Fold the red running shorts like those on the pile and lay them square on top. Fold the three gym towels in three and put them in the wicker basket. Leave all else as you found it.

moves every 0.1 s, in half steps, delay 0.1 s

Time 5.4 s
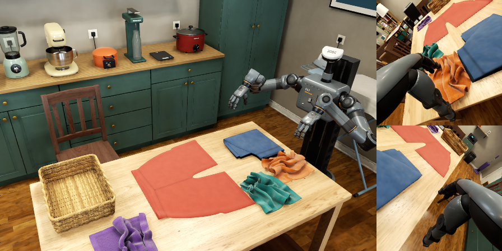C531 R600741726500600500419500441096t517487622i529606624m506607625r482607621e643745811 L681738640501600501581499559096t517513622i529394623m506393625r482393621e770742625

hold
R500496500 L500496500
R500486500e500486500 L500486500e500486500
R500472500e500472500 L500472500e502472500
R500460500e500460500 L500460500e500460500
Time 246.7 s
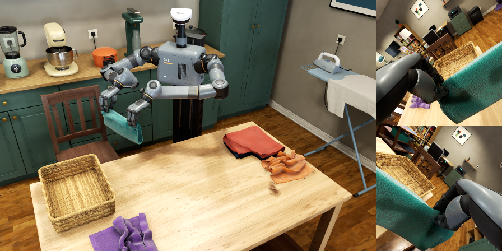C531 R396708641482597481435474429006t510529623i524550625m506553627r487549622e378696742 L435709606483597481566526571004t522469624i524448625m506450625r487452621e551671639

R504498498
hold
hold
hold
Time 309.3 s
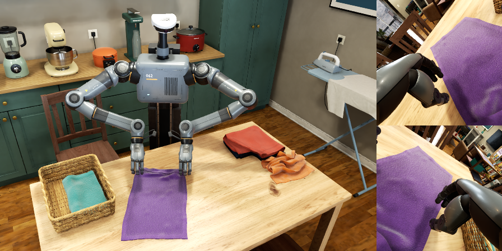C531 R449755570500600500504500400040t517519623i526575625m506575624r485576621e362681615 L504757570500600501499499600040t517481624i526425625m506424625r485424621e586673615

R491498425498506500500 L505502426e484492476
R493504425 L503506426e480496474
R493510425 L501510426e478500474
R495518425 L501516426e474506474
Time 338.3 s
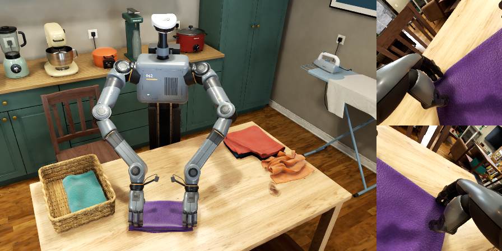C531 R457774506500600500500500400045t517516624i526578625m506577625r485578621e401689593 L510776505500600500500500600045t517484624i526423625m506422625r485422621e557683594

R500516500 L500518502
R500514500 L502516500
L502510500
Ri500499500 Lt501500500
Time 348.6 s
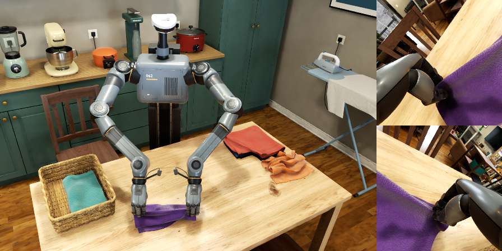C531 R460765506500600500500500400000t516537624i524551625m506552625r487547621e399685591 L513767508500600500500500600008t517474624i524450625m506448627r487452621e564677596

R507520495 L509518495
R507516495 L506516497
R502512496 L504512496
R502508500 L502508498
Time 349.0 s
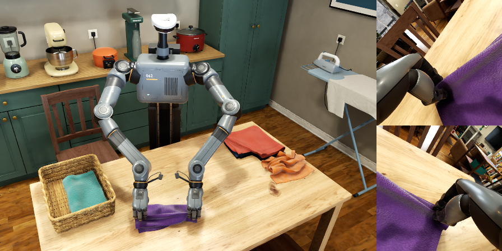C531 R461769504500600500500500400000t516537624i524551625m506552625r487547621e404688591 L514771507500600500500500600008t517474624i524450625m506448627r487452621e562680596

R500504500 L502504500
R500502500
L500500500
hold
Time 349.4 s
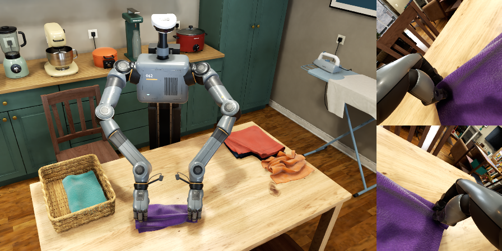C531 R462771504500600500500500400000t516537624i524551625m506552625r487547621e405688591 L515773507500600500500500600008t517474624i524450625m506448627r487452621e562681596

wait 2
R502494496 L505494494
R507488491 L509488491
R511484487 L511484489
R509486489 L509486489
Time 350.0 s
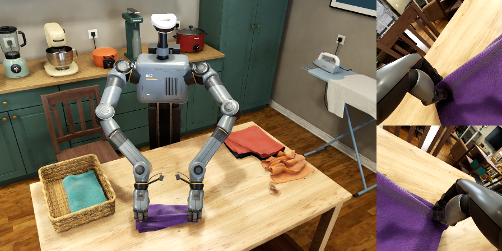C531 R462770503500600500500500400000t516537624i524551625m506552625r487547621e406688591 L516772506500600500500500600008t517474624i524450625m506448627r487452621e562680596

R505490492 L507490493
hold
hold
hold
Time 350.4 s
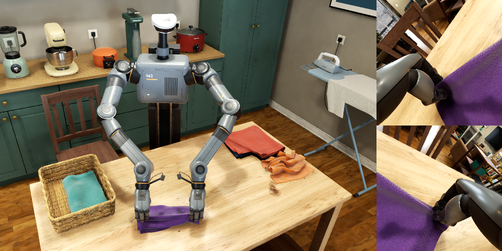C531 R464768501500600500500500400000t516537624i524551625m506552625r487547621e407687590 L517770504500600500500500600008t517474624i524450625m506448627r487452621e562679595

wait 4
Rt505531486i499483492m500493496r500503500 L502498500t504465487i499517492m500511493r500498500
R500498500t502510495i500501499m500507499r499514502 Lt502483495i500499499m500495498r499489501
Rt501485500i502519501m500521501r498526502 L500498498t500505499i502476502m500477499r498473501
R500496498t501475500i503527499m500525500r498525500 L500498498t500514500i503471500m500476500r497471500
Rt501472501i502526499m500519500 Lt500519500i503471498m500483498
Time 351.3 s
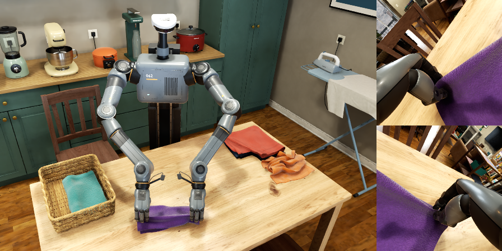C531 R464768501500600500500500400005t516537623i524556625m506560624r486561623e407687590 L517770504500600500500500600016t517472623i524442626m506438626r486440622e562679595

R500498498t500485500i501515499m500511500r499508498 L500496500t500513500i501487498m500489498
Rt500495500m500505500r499506499 Lt500504500i500497499m500495499r500497499
R500498500i500501500 L500498498t500499500i500503500
R502498500t500501500 L498498498
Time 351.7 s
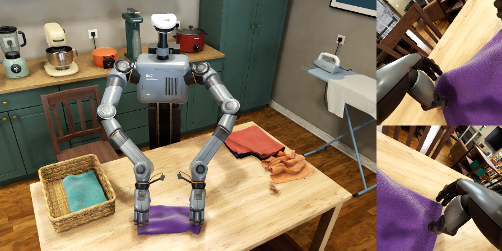C531 R463767501500600500500500400053t517512624i527581625m506580625r485578621e407687590 L517769504500600500500500600055t517489624i527417625m506419625r484419621e562678595

R500498498 L498498498
R500498498
L500498500
R500498500 L500498498
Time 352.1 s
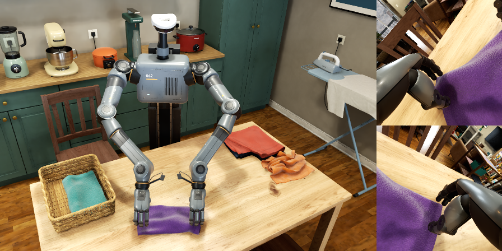C531 R464767501500600500500500400052t517512624i527581625m506581625r484581621e408687590 L517769503500600500500500600052t517488624i527419625m506418625r484419621e562678595

R500498498 L500498498
R500498498 Lm500501500
L500498500
R500498500
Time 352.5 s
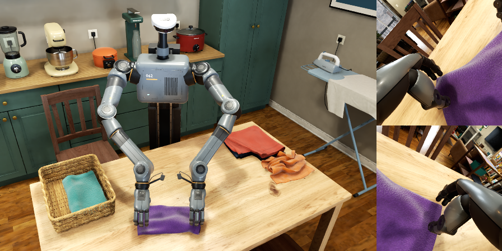C531 R464767500500600500500500400052t517512624i527581625m506581625r484581621e408687590 L517768503500600500500500600052t517487624i527419625m506418625r484419621e562678595

R500496498 L500498498
hold
hold
hold
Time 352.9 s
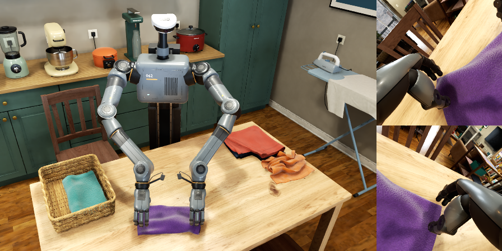C531 R464766500500600500500500400052t517512624i527581625m506581625r484581621e408686590 L517768503500600500500500600052t517487624i527419625m506419625r484419621e562678595

R500502518490500499500 L501500514492500499500e515502509
R499504536482500500500 L500502526482500498500e532514525
R498506544478500500500e450514517 L501502532476500500500e537526534
R500504540478500500500 L499502530476500502500
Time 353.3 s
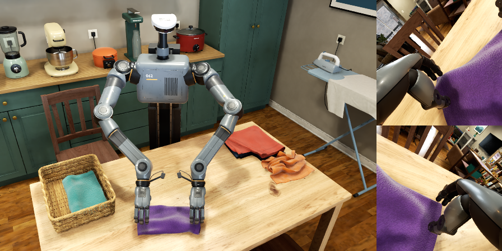C531 R464767504499600491500491400052t517512624i527581625m506581625r484581621e403688591 L517769506501600492500508600052t517487624i527419625m506419625r484419621e565679597

R501506536478498500500 L499506528478500502500
R501512534480498500500 L500510526478500500500
R499518532480500500500 L499516528480500500500
R499524528482500498500 L499524528482500500500
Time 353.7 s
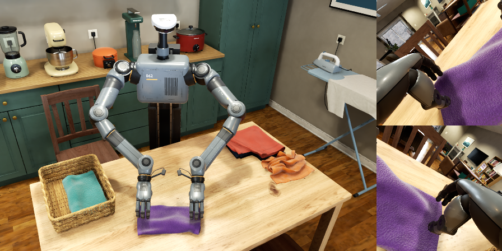C531 R464768511500597475500475403052t517512624i527581625m506581625r484581621e396692595 L517770511500597475500525597052t517487624i527419625m506419625r484419621e571686604

R500530518488500499500 L500530518488500501500
R501532508494500499500 L499530508494500501500
R500522502 L500520502
hold
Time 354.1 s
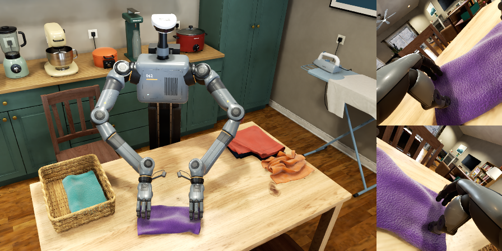C531 R464774514500595468500468405052t517513624i527581625m506581625r484581621e396698599 L517775514500595468500532595051t517487624i527419625m506419625r484419621e571693609

L500502500
Lt500501500
hold
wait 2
R498502498t500499500
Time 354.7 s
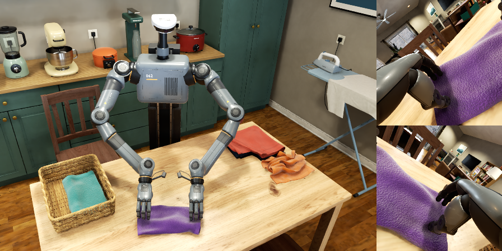C531 R464774514500595468500468405052t517513624i527581625m506581625r484581621e396698599 L517776514500595468500532595051t517487624i527419625m506419625r484419621e571694610

Lt500502500
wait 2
R500504500
R500506500
R500506500
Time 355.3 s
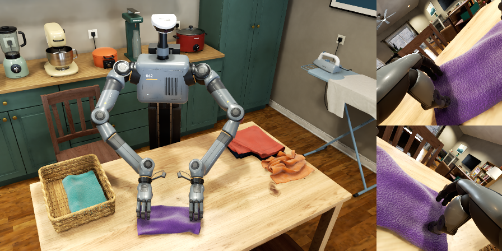C531 R464774514500595468500468405052t517513624i527581625m506581625r484581621e396698599 L517776514500595468500532595051t517487623i527419625m506419625r484419621e571694610

hold
Rt500499499 Lt499502500
Lt499503500
L500502500
R500504502 L502502504
R499504508t500499501 L501502508
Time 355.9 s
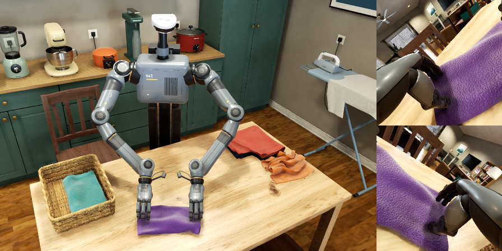C531 R464774514500595468500468405052t517513623i527581625m506581625r484581621e396698600 L517776514500595468500532595051t516487623i527419625m506419625r484419621e571694610

R499504514 L501502512
R500502518t499497501e494498501 L501502516
R502502522e492496503 L502502522t500503501
R500504526t499495501e487500505 L500502526
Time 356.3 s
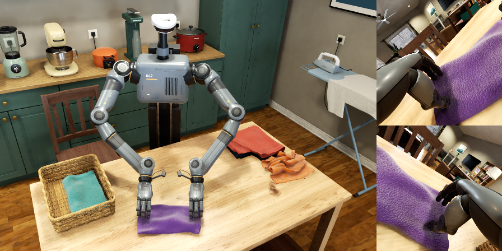C531 R463774517500595468500468405050t517515623i527581625m506581625r484581621e395698600 L517776517500595468500532595051t516487623i527419625m506419625r484419621e572694611

R499504528 L499502528
R499504528t500494500 L499502528t501504500e513496509
R501504530 L501502528e511494509
R499504530t500494500 L499502528e511496511
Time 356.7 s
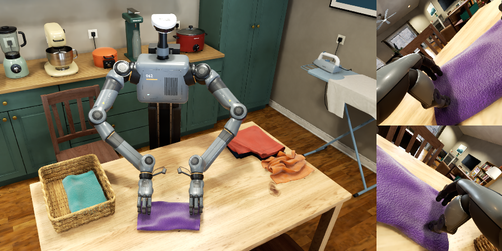C531 R463774523500595468500468405050t517515624i527581625m506581625r484581621e392698601 L517775523500595468499532595051t517487624i527419625m506419625r484419621e575693613

R499506530t500494500 L501504528e511500513
R499506528t500494500 L499502528e511502513
R502504526 L500502526e509500511
R502506522 L500504520t499503499e507500509
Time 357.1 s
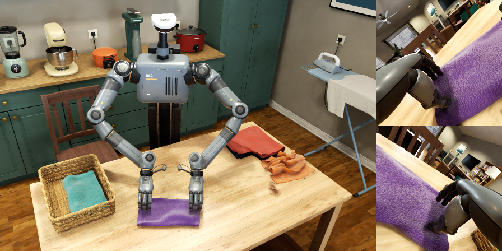C531 R463774528500595468500468405051t517513624i527581625m506581625r484581621e390699603 L517775529500595468499532595052t517488624i527419625m506419625r484419621e577692616

R499506516t500494500 L501504514e505500507
R499506512 L501502512e504500504
Rt500494500
hold
